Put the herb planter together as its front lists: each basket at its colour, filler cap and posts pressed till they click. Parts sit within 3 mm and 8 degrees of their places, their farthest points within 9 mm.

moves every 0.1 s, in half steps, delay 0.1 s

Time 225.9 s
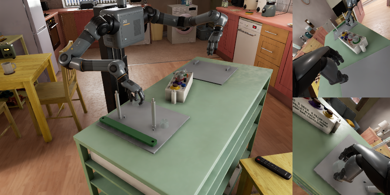C530 R479656510498600499587501450044t517516624i526577625m506576625r487540567e377607560 L607617599500600499549501587043t516483624i526424625m506424624r487460566e569585687

Rt500504500i499494500m500495500
Rt499500500i499494500m500498500
Ri500499500
Rt500505499i500498499m500498499r500500499
Rt501509499i500498499m500497499r500500497
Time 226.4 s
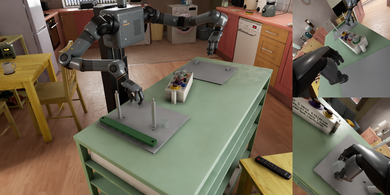C530 R479656510498600499587501450039t516517624i526572625m506573625r487540567e377607560 L607617599500600499549501587043t516483624i526424625m506424624r487460566e569585687

hold
Ri500496499m500496499r500500497
Rr500500497
Rr500500497
R500498500r500500497
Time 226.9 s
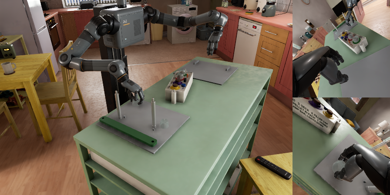C530 R479656510498600499587501450037t517519624i526572624m506573625r487540561e377607560 L607617599500600499549501587043t516483624i526424625m506424624r487460566e569585687

R500490500
R502478501
R502462504t501507499i500497500r500501498
R506444505500502500500
R517428510500506500500
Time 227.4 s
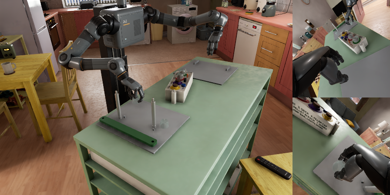C530 R479649510499600499587501450037t517519624i526572625m506573625r487541559e376605558 L607617599500600499549501587043t516483624i526424625m506424624r487460566e569585687

R534418518500508497500
R557428530501512496500
R576446539502518494500
R586468545500520493500
R593486550500520493500
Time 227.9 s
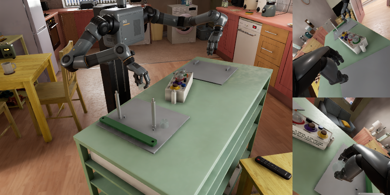C530 R497631519503600499579497438037t517519624i526572625m506573625r487541558e390611547 L607617599500600499549501587043t516483624i526424625m506424624r487460566e569585687

R594496551500522490500
R593498550500522490500
R593500550499522492500
R594500551499522492500
R593502550499520492500
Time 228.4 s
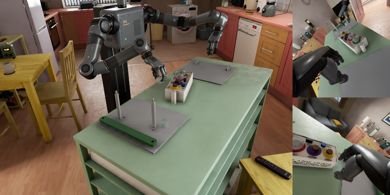C530 R520631531510599496565491424037t517519624i526572625m506573625r487541558e419621544 L607617599500600499549501587043t516483624i526424625m506424624r487460566e569585687

R588504546499520492500
R573506540498518493500
R556508532498514493500
R536510519499508494500
R518512509500504497500
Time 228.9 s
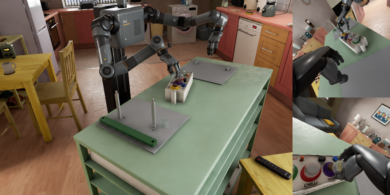C530 R541632542516598492550485415037t517519624i526572625m506573625r487541558e440625549 L607617599500600499549501587043t516483624i526424625m506424624r487460566e569585687

R508508503
hold
hold
hold
hold
R498504499
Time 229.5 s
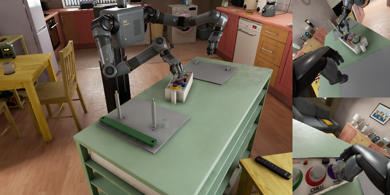C530 R542634542516598492549484414037t517519624i526572625m506573625r487541558e441625549 L607617599500600499549501587043t516483624i526424625m506424624r487460566e569585687

R498510499501502498500
R497512500e492500497
R497512500
R500508500
R500506500
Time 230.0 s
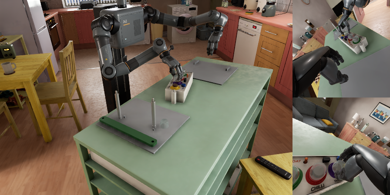C530 R542637542517598492549485414037t517519624i526572625m506573625r487541558e439625549 L607617599500600499549501587043t516483624i526424625m506424624r487460566e569585687

R503504500
R504502498
R504500498
R504502498500500503500
R504504498504500511500
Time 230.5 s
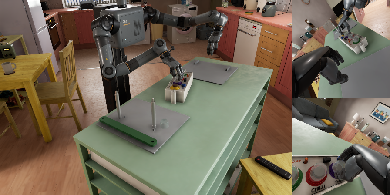C530 R543637542516598492549485414037t517519624i526572625m506573625r487541558e440625549 L607617599500600499549501587043t516483624i526424625m506424624r487460566e569585687

R504504498507500518500
R506504499509500522500
R508504499509500522500
R503506500505500514500
R496508499
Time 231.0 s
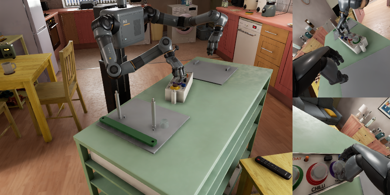C530 R544639542500600499550499413037t517519624i526572625m506573625r487541558e448624549 L607617599500600499549501587043t516483624i526424625m506424624r487460566e569585687

hold
hold
hold
hold
hold
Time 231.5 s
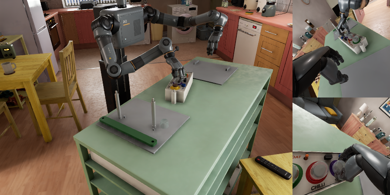C530 R543640542499600499550499413037t517519624i526572625m506573625r487541558e447624549 L607617599500600499549501587043t516483624i526424625m506424624r487460566e569585687

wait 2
R500502500t501504500i500498500m500498500
Rt501500500i500499500m500499500
Rt500499500i500501500m500501500
Rt500498500i500502500m500502500
Rt500498500i500503500m500503500
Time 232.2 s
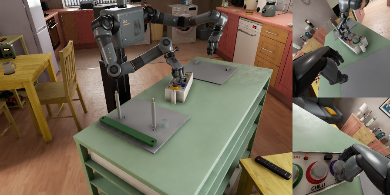C530 R543640542499600499550499413039t517517624i526573625m506574625r487541558e447624549 L607617599500600499549501587043t516483624i526424625m506424624r487460566e569585687

Rt500497500i500503500m500503500
Rt500496500i501506500m500505500r500499503
R500500500t500498500r500499506
hold
R500498500r500500505
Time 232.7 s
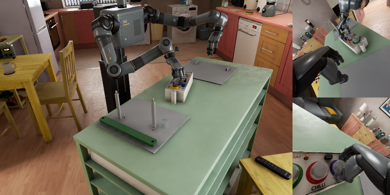C530 R543640542499600499550499413049t517513624i526579625m506579625r487540562e447624549 L607617599500600499549501587043t516483624i526424625m506424624r487460566e569585687

R500492500r500500503
R498482499t500498500i500502500m500502500
R498468496t500496500i500504500m500504500r500500501
R496460489499500502500r500500501
R489466464498500503500
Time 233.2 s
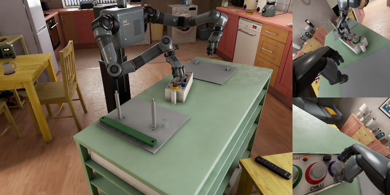C530 R543635541499600499550499413055t517511624i527582625m506582625r487540566e449623548 L607617599500600499549501587043t516483624i526424625m506424624r487460566e569585687

R481480436495500504500e486484469
R474490415494500505500e473482462
R469494404492500507500e469482464
R469496402492502507500e468482469
R469498402492502507500e467482470
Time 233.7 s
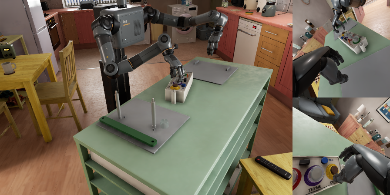C530 R536630521494600494550497413057t517510624i527584625m506584625r487540567e443618540 L607617599500600499549501587043t516483624i526424625m506424624r487460566e569585687

R469500402492500507500e469480472
R470500403492500507500e470480473
R469500402492500507500e474478475
R469500402492500507500e475478476
R469500402494500505500e478478476
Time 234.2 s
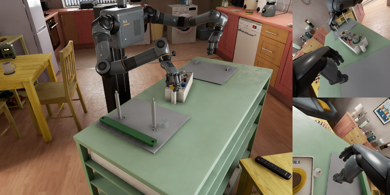C530 R527630493487598487550495413057t517510624i527584625m506584625r487540567e436612532 L607616599500600499549501587043t516483624i526424625m506424624r487460566e569585687

R470502403492500504500e481478478
R469506404491502506500
R469514404491502506500
R472530411494500505500
R475544424494500505500
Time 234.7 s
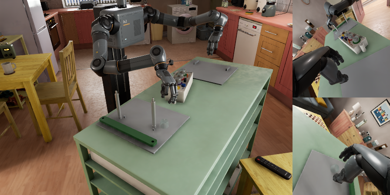C530 R518633464481596481549492413057t517510624i527584625m506584625r487540567e432607528 L607617599500600499549501587043t516483624i526424625m506424624r487460566e569585687

R482550447495500504500
R490550470
R497540488497500500500
R500528497
hold
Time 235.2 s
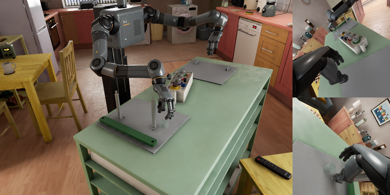C530 R515644455479595478549491414057t517510624i527584625m506584625r487540567e433608528 L607617599500600499549501587043t516483624i526424625m506424624r487460566e569585687

R500504503
hold
hold
hold
R500508500
R500516500t500503500i500498500m500497500
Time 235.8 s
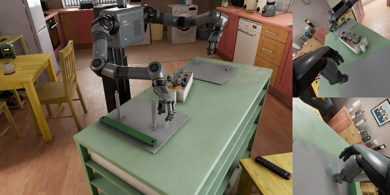C530 R515645456480595478549491414057t517510624i527584625m506584625r487540567e433608529 L607617599500600499549501587043t516483624i526424625m506424624r487460566e569585687

R500524500i500499500m500498500
R500526500t500507499i500497499m500497499r500500498
R502528501t499500500i500501500m500499500r500500501
R502528501t500503500i500498500m500497500r500500499
R502524501t500499500m500499500r500500501
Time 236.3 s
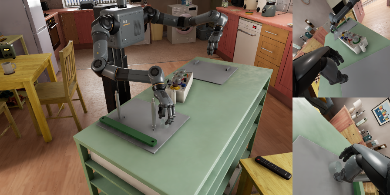C530 R515653456479595478549491414051t517514624i527582625m506580625r487540567e433610530 L607617599500600499549501587043t516483624i526424625m506424624r487460566e569585687

R499518502
hold
R500502500
hold
Rt500505500i500495500m500495500
hold
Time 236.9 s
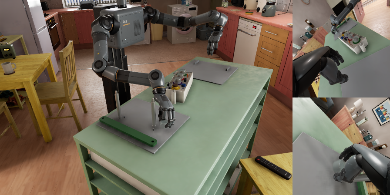C530 R515655456479595478549491414050t517514623i527580625m506580625r487540567e434611531 L607617599500600499549501587043t516483624i526424625m506424624r487460566e569585687

Ri500495500m500495500
Rt500504500i499495500m500495500
Ri499494500m500495500
Rt500499500i500497500m500501500
Rt500504499m500499499r500500499
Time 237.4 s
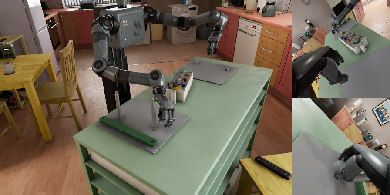C530 R515655456479595478549491414039t517517624i526573625m506573625r487540567e434611531 L607617599500600499549501587043t516483624i526424625m506424624r487460566e569585687

Rt500508499i500498499m500498499r500500497
Rt501507499i500499499
Rt501505500i500497500r500500497
Ri500497500m500497500r500500497
hold
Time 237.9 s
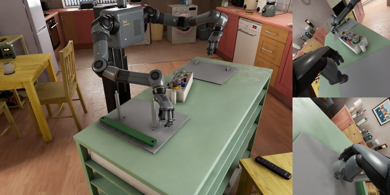C530 R515655456479595478549491414038t517518623i526573625m506573624r487540563e434611531 L607617599500600499549501587043t516483624i526424625m506424624r487460566e569585687

Rr500501498
R500494500r500501498e495492494
R500484500t500506499e493490492
R499468502
R500452503i500497499
